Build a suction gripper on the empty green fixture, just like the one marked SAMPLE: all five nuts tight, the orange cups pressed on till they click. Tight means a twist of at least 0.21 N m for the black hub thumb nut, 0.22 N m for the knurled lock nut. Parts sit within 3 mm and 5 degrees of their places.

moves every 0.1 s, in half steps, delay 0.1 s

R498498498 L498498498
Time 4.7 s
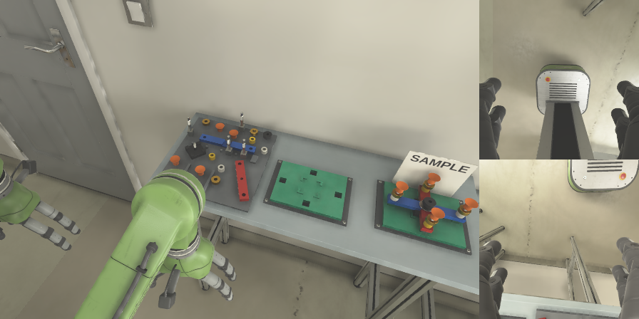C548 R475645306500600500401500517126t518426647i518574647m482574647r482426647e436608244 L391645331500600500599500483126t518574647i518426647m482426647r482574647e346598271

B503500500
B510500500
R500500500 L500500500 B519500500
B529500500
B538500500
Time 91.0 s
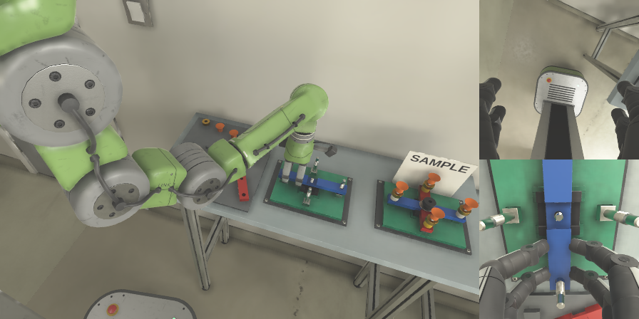C548 R538667386501600499466500406019t518483646i518518646m482518646r482483645e476609339 L391637412500600500600500501126t518574647i518426647m482426647r482574647e358597346

hold
hold
hold
R498500498i499457472
R498504498t500524488i500466481m500466481r499533483
R498502500500500500500t500509497i500487496m500487496r500512496
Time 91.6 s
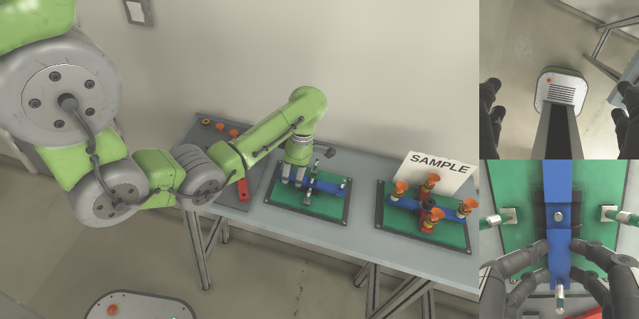C548 R537668386502600499466500406019t518483646i518518646m482518646r482483645e476610339 L391637412500600500600500501126t518574647i518426647m482426647r482574647e358597346

Rt500499500i500500501m500500501r500500501
Rt500499500i500501500m500501500r500499500
Rt500499499i500501499m500501499r500499499
Rt500498499i500501499m500501499r500499499
Rt500496500i500504500m500504500r500496500
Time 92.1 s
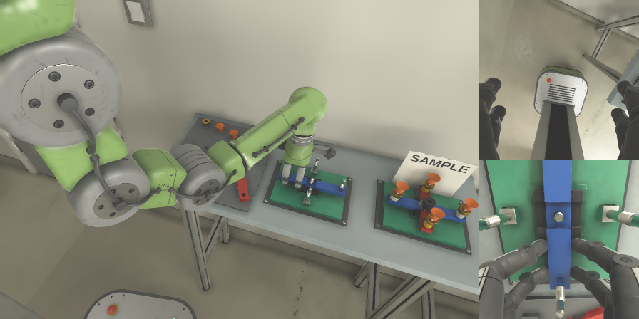C548 R537668386502600499466500406025t518480646i518521646m482521646r482480646e476610339 L391637412500600500600500501126t518574647i518426647m482426647r482574647e358597346

Rt500495500i500505500m500505500r500495500
Rt500496501r500496501
Ri500502500m500502500
R498496498
R498482498r500499500
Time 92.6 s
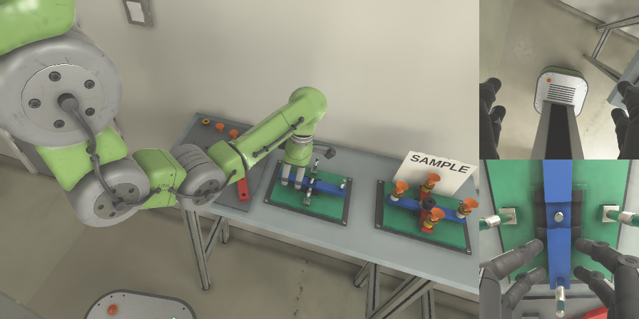C548 R537668386502600499466500406035t518475646i518525646m482525646r482475647e476610339 L391637412500600500600500501126t518574647i518426647m482426647r482574647e358597346

R496466497
R492442497500504500500
R485428495500512500500
R459434489500534500500
R434458482500558502500
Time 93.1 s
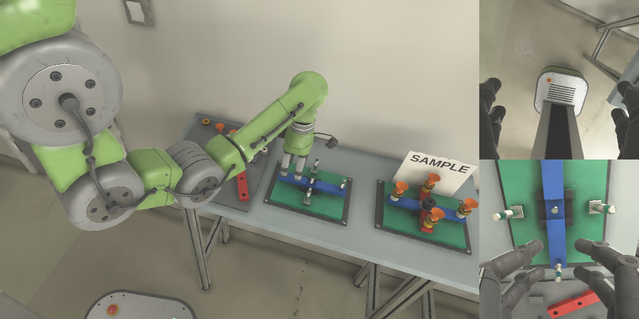C548 R534655385502600500456501410035t518475647i518525646m482525646r482474646e474607338 L391637412500600500600500501126t518574647i518426647m482426647r482574647e358597346

R419488478500572502500
R415510477500576502500
R413526477501576504500
R415532477501576504500
R421532478502572502500
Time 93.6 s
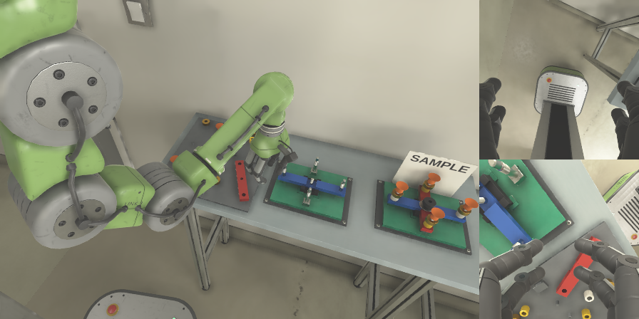C548 R515656380501600500414501450035t518475647i518525646m482525646r482474646e462612330 L391637412500600500600500501126t518574647i518426647m482426647r482574647e358597346

R430526480500562502500
R448520485500546502500
R463514489500530502500
R481506495502516502500
hold
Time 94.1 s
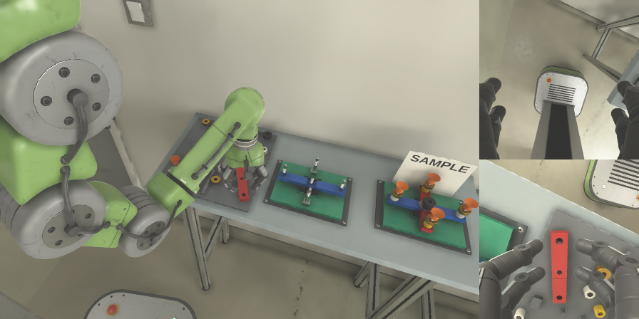C548 R501662377500600500400500491035t518475647i518525646m482525646r482474646e452617321 L391637412500600500600500501126t518574647i518426647m482426647r482574647e358597346

R500498498500500500500
hold
hold
R500516498
R502532500
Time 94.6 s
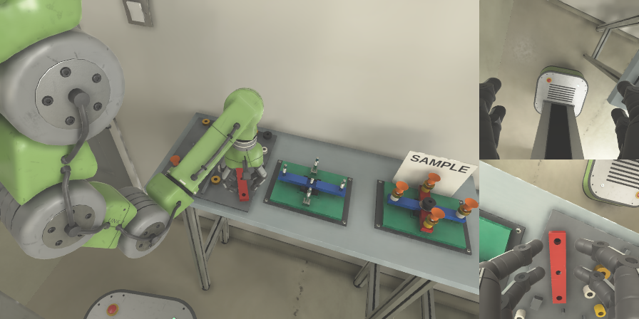C548 R501662377500600500400500492035t518475647i518525646m482525646r482474646e451618320 L391637412500600500600500501126t518574647i518426647m482426647r482574647e358597346

R502544500
R500544500t500503500i500498500m500498500r500503500
R498536498t500505500i500496500m500496500r500505500
R498524498t500505500
Rt500505500i500496500m500496500r500505500
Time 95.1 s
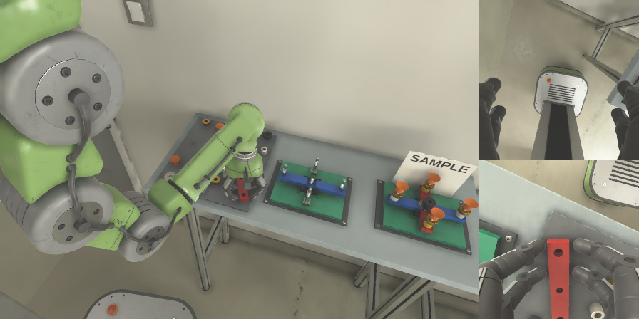C548 R502673377500600500400500492027t518479647i518522646m482522646r482478646e451620320 L391637412500600500600500501126t518574647i518426647m482426647r482574647e358597346

R498502498t500505500i500496500m500496500r500505500
Rt500505500i500496500m500496500r500505500
Rt500501500i500499500m500499500r500501500
Rt500513494i500482493m500482493r500518492
Rt500524487i500466482m500466482r500534481
Rt500532481i500456472m500456472r500544471
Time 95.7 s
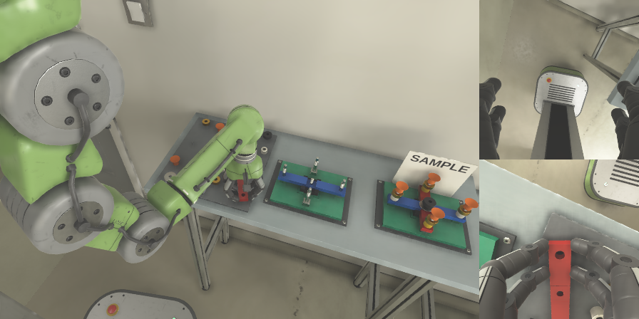C548 R502674377500600500400500491020t518484646i518520646m482519646r482483646e451621320 L391637412500600500600500501126t518574647i518426647m482426647r482574647e358597346

Rm500457473r500542473
R498494498t500530483r500541474
R498490498
R498486500
R500484500
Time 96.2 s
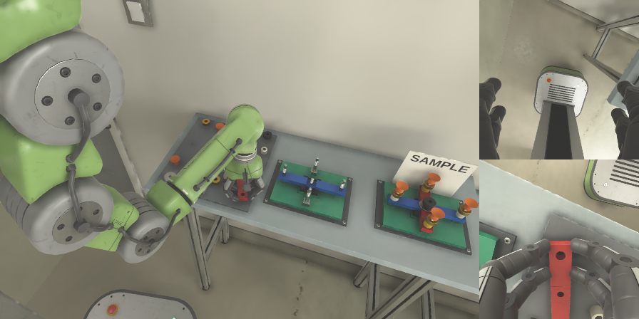C548 R501673377500600500400500492019t518485645i518520645m482519645r482484645e451620320 L391637412500600500600500501126t518574647i518426647m482426647r482574647e358597346

hold
R500494498
hold
hold
R498482498
R502464498
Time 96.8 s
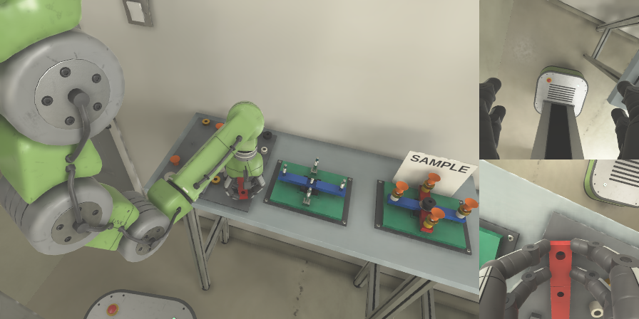C548 R502671377500600500400500492019t518485645i518520645m482519645r482484645e451620320 L391637412500600500600500501126t518574647i518426647m482426647r482574647e358597346

R515444497502504500500
R530432493500510500500
R555432489500516500500
R578444485500522500500
R594458484500526500500
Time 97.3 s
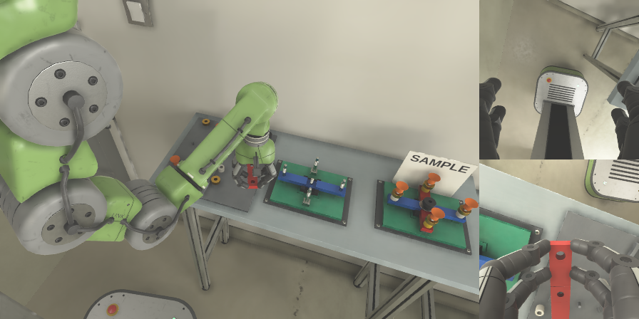C548 R510656375500600501400500500019t518485645i518520645m482519645r482484645e455616323 L391637412500600500600500501126t518574647i518426647m482426647r482574647e358597346

R600470483500528500500
R603476482500528500500
R601480479500528498500
R593488482500526498500
R578498485500522498500
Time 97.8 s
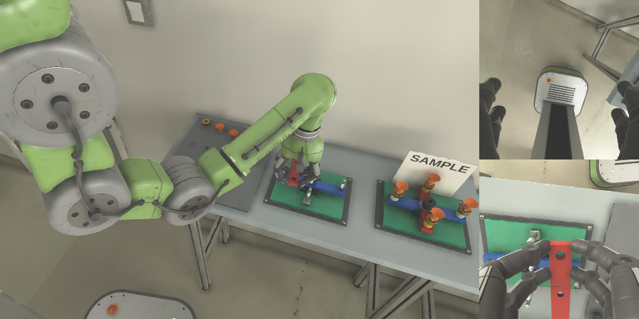C548 R536650371499600500403499524019t518485645i518520645m482519645r482484645e472611332 L391637412500600500600500501126t518574647i518426647m482426647r482574647e358597346

R548512490500514498500
R519522493
R500518498
hold
hold
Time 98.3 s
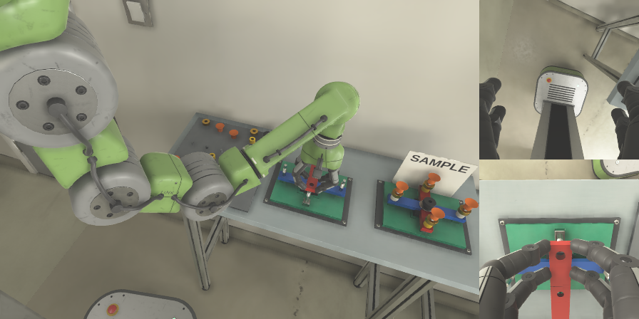C548 R545653370500600500405500532019t518485645i518520645m482519645r482484645e480610334 L391637412500600500600500501126t518574647i518426647m482426647r482574647e358597346

R498498498502502498500
hold
hold
R496500497500498500500
R496504497
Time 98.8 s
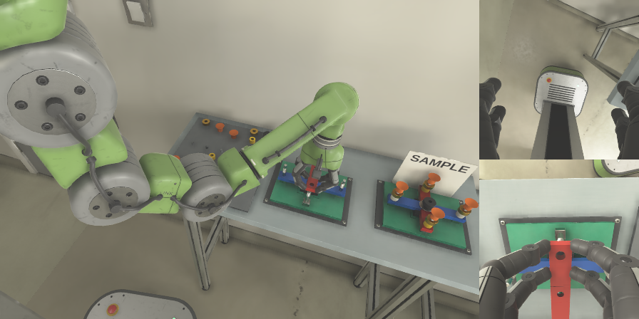C548 R546653370500600501406500533019t518485645i518520645m482519645r482484645e480611334 L391637412500600500600500501126t518574647i518426647m482426647r482574647e358597346

R496508497t500529484i500456472m500457473r500540475
R498510498
R498518498
R498526498
R496530497
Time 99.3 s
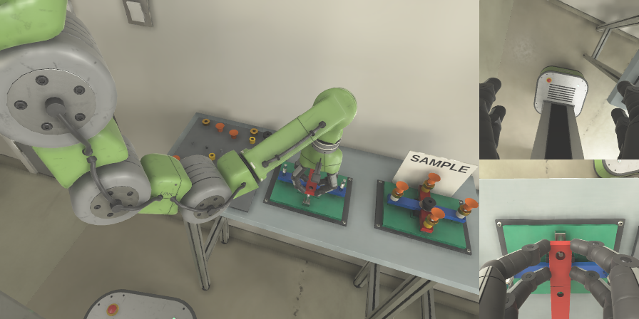C548 R545658369500600501405500532019t519484645i518519645m482519645r482484645e479612334 L391637412500600500600500501126t518574647i518426647m482426647r482574647e358597346

R498528498
R498520500
R498512500
R496506497
hold
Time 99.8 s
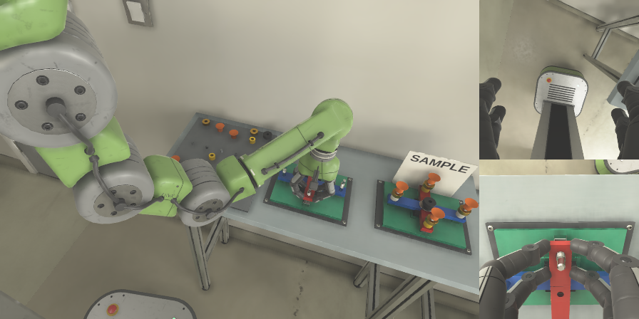C548 R545664369500600501405500532019t519484645i518519645m482519645r482484645e478614333 L391637412500600500600500501126t518574647i518426647m482426647r482574647e358597346

hold
hold
R498502500
R498508500
R498510500
R498510498
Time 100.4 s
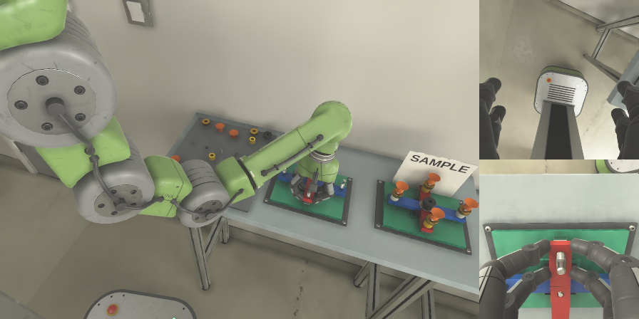C548 R545665370500600501405500532019t519484645i518519645m482519645r482484645e478614333 L391637412500600500600500501126t518574647i518426647m482426647r482574647e358597346

hold
hold
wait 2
R498500500
R498502500
R498504498
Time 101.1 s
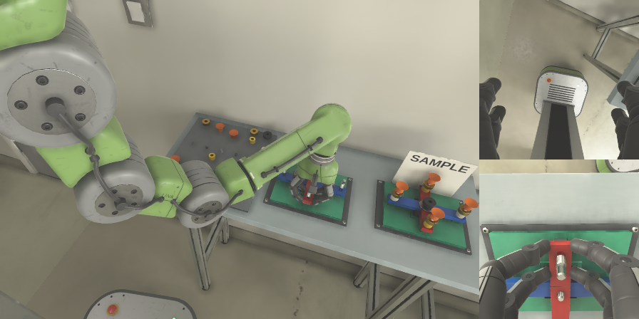C548 R545667370500600501405500532019t519484645i518519645m482519645r482484645e478615333 L391637412500600500600500501126t518574647i518426647m482426647r482574647e358597346

R498504498
hold
R496502497
hold
hold
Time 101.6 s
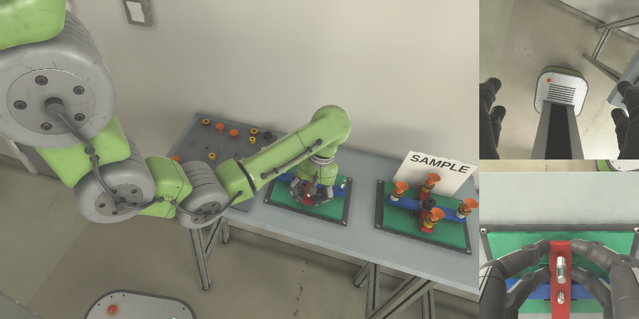C548 R546668369500600501405500532019t519484645i518519645m482519645r482484645e478615333 L391637412500600500600500501126t518574647i518426647m482426647r482574647e358597346

R498502502
R497504504498502502500
R498504502
R498502500500498500500
R496498497500498500500
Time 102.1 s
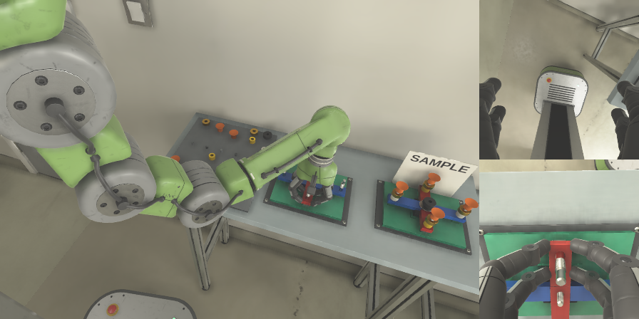C548 R545669370500600500406499533019t519484645i518519645m482519645r482484645e478615333 L391637412500600500600500501126t518574647i518426647m482426647r482574647e358597346

R496498497500502500500
R496498497
R499496496
hold
R500498498
